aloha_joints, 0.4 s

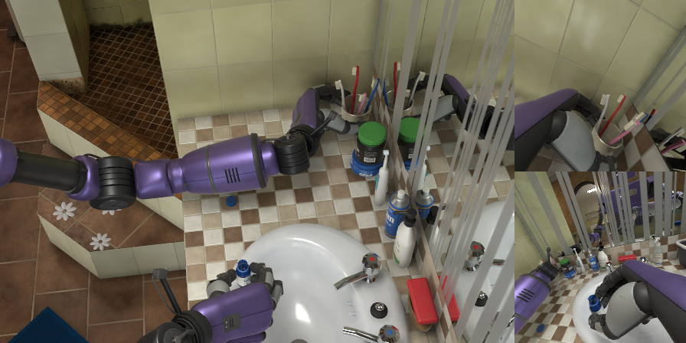R joints 61 21 -84 114 11 -59 125, 661 193 985, 7 77 -63, 100 -8 1, 27, tips 26 54 218, 41 107 220, 11 108 220, -18 75 98, -39 73 89. L joints 38 17 -10 65 -41 -69 141, 1021 728 912, 82 29 -49, 34 -94 1, 94, tips 26 -21 218, 42 -142 219, 11 -142 219, -17 -71 105, -39 -70 96. Torso joints 531. Camera 651 -658 2458, 4 61 -79, 99 -11 -4
[0.659, 0.296, -0.172, 1.135, -0.712, -1.197, 2.468, 0.56, 0.026, -0.021, 0.218, 0.042, -0.142, 0.219, 0.011, -0.142, 0.219, -0.017, -0.071, 0.105, -0.039, -0.070, 0.096, 1.064, 0.374, -1.474, 1.995, 0.196, -1.028, 2.178, 0.16, 0.026, 0.054, 0.218, 0.041, 0.107, 0.220, 0.011, 0.108, 0.220, -0.018, 0.075, 0.098, -0.039, 0.073, 0.089, 0.531]

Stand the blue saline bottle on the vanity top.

[0.636, 0.298, -0.166, 1.179, -0.708, -1.214, 2.454, 0.57, 0.026, -0.021, 0.218, 0.042, -0.142, 0.219, 0.011, -0.142, 0.219, -0.017, -0.071, 0.112, -0.037, -0.070, 0.103, 1.064, 0.375, -1.474, 1.997, 0.196, -1.029, 2.178, 0.07, 0.028, 0.071, 0.213, 0.039, 0.098, 0.217, 0.010, 0.100, 0.216, -0.018, 0.075, 0.098, -0.038, 0.073, 0.089, 0.531]
